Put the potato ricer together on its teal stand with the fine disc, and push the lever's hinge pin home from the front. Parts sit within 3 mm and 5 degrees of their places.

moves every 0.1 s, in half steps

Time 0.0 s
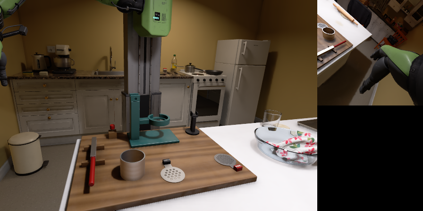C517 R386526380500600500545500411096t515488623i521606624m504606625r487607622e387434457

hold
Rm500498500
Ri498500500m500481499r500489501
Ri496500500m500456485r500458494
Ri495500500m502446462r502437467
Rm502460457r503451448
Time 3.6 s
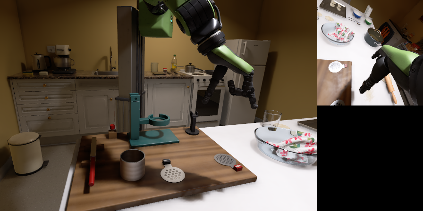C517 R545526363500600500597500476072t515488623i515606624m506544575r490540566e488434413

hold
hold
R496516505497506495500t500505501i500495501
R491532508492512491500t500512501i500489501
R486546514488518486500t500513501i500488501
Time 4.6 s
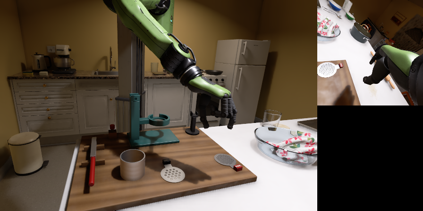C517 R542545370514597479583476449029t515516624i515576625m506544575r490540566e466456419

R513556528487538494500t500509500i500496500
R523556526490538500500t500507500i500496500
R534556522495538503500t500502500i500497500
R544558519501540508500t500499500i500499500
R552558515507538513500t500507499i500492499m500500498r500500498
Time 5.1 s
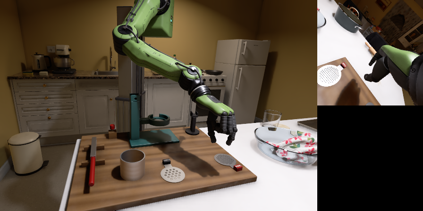C517 R549561376503596471561476424020t515523624i516570625m506544574r490540566e468490434

R558552513513534516500t500502500i499498500m500500499r500500499
R561546510518530516500t500507499i500494499r500500499
R560538504520528516500t500498500i500502500m500500501r500500501
R554528502522524517500
R546518500522522515500
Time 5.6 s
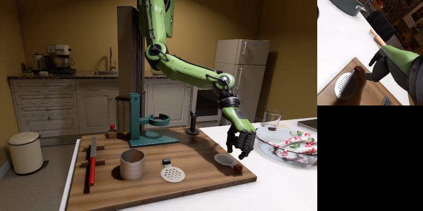C517 R564572378483598490542498409016t515525624i516568625m506544574r490540566e499504444

R531510499517518511500
R520504501514512508500
hold
R503498500502502501500
hold
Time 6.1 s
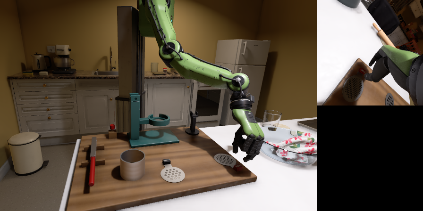C517 R567573379477597500534508406016t515525624i516568625m506544574r490540566e513501445

hold
R500504497500500500500
R500508497
R500514497501498498500
R498520499
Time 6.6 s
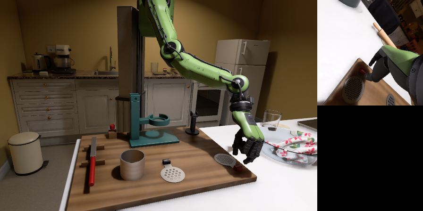C517 R567575378478598500535508407016t515525624i516568625m506544574r490540566e514500445

R497528500503498500500
R500530500504498498500t500504500i499498500
R501528498i499497500
R500524500501498498500t500500501i500501500
R500518500501498498500t500504499i501496499m500500499r500500499
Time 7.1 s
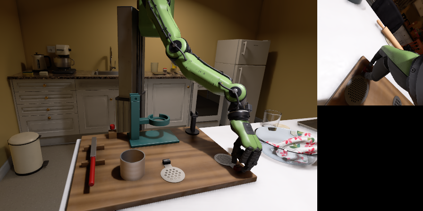C517 R567582378479598502537510408014t515527625i515567625m506544574r490540566e520498445

R499514502501498498500t500501500i500498500m500500501r501500500
Rt500504499i500497500m500499500r500500499
Rt501507499i501494499m500500498r500500498
Rt501512497i502489497m500500497r500500497
Rm500500497r500500497
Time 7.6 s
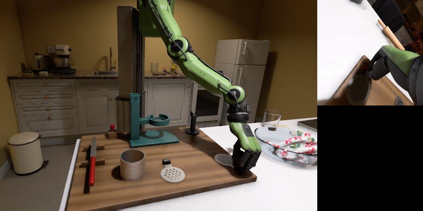C517 R567583378480598503537510408004t516534623i516561624m506543572r490540564e521498445

Rt499497501i499503501m500500502r500500502
Rt500502500i500498500m500500502r500500502
R500500500t500507498i500493498m500501498r500501499
Rt501510497i501491497m500500497r500500497
Rt501511497i501490497m500500497r500500497
R500500500m500500497r500500497
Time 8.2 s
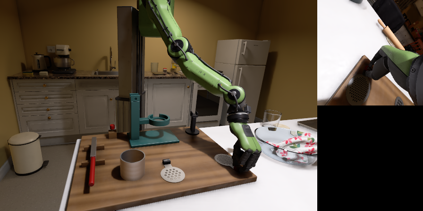C517 R567583378479598503537510408003t515534623i516561624m506544570r490541562e521497445

Rm500500497
Rm500500497r500501497
Rm500500497
R500498500m500500497r500501497
R500486500499502502500
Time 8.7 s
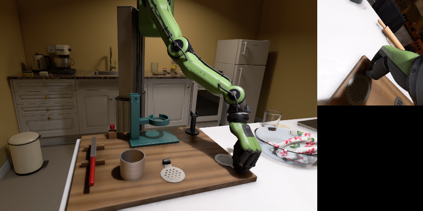C517 R567583378480598503537510408003t515534624i516561624m507544565r490542558e521498445

R500472500496502502500t500510497m500501498r500501498
R502466504492494501500
R503466510488484499500
R503474512485474496500
R503480512482468494500
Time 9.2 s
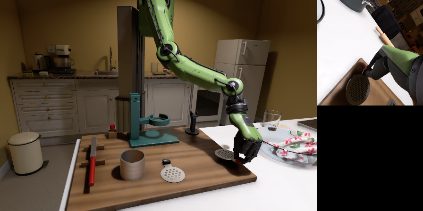C517 R567576379480598492546502411004t515534624i516561624m507545563r490543556e509503446

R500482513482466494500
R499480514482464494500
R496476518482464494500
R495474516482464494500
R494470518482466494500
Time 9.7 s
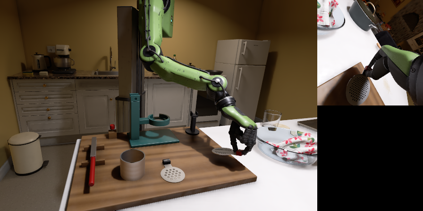C517 R567570382492595472571486431004t515534624i516561624m507545563r490543556e491505446

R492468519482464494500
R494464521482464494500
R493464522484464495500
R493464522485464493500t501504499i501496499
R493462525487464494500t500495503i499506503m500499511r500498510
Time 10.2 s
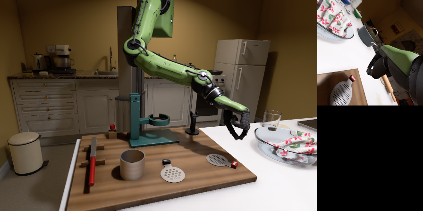C517 R566561386507590458587474458000t515542622i517554622m507545563r490543556e475500442

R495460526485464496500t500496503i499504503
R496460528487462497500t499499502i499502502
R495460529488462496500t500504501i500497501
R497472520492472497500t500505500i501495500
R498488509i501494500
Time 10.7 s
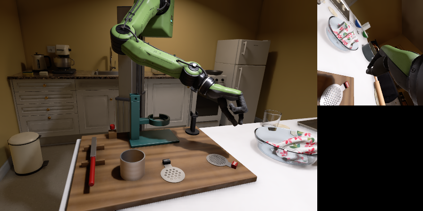C517 R565550392525585453594467492000t515541625i516556626m507544574r490541566e465489435

R500498503500498500500t500504499i500496499
Rt501510497i501491497m500500498r500500498
Rt501509497m500500497r500500497
R497492500503500500500t501506498i501494498
R493478499507500498500t500496499i500503499m500499500r500500501
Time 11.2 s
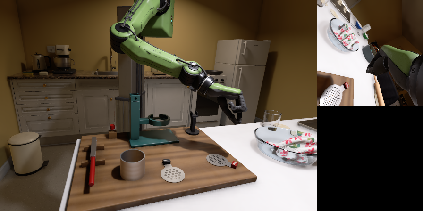C517 R566550393527584453594467494000t515543625i516553626m507544572r490541563e465487434

R490462497512502497500t500485500i499513500m500500502r500500503
R490452497518502499500t500482500i499516500m500500503
R492446497520502501500t500486500
R497444498524502501500
R505444497526504503500t500498500
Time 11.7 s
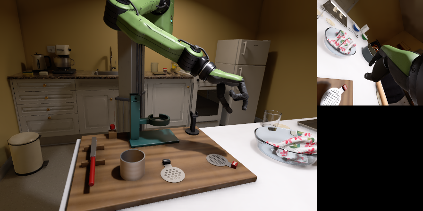C517 R563538392527591467594468487017t515525624i515569626m507544574r490541566e465466422

R512448497526504505500
R521452499528504507500
R528452497528506510500
R537454499527506511500
R546454500528508512500
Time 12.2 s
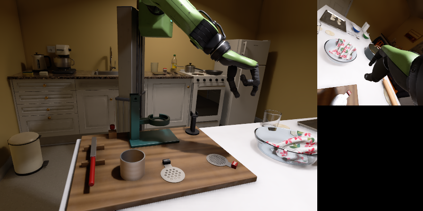C517 R568526392520597487595477478018t515524624i515570626m507544574r490541566e482436413

R553456501530508514500
R557454502529510515500
R559454503529510515500
R556456506526510515500
R546464506522510515500
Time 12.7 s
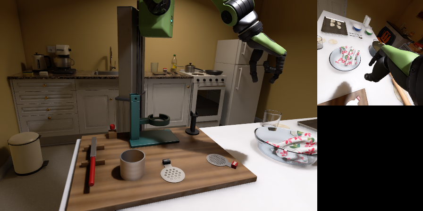C517 R583514394506599514594499467018t515524624i515570626m507544574r490541566e508418417

R535470504517508511500
R520480503512506507500
hold
R500498500
hold
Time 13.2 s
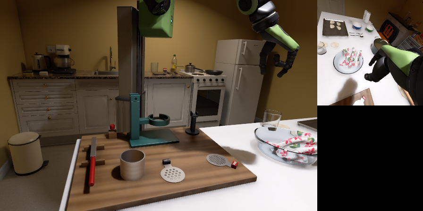C517 R587509395501597522592508463018t515524624i515570626m507544574r490541566e516414420

hold
B500500495
B500500481
B500500463
R494500498500500500500 B500500452
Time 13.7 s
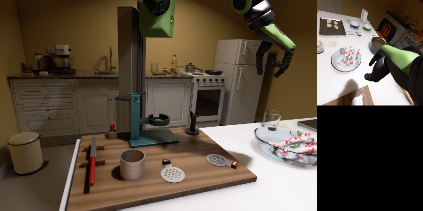C517 R581509391502598522591508458018t515524624i515570626m507544574r490541566e510414419

B500500455
B500500469
R503498502
R509498505
hold
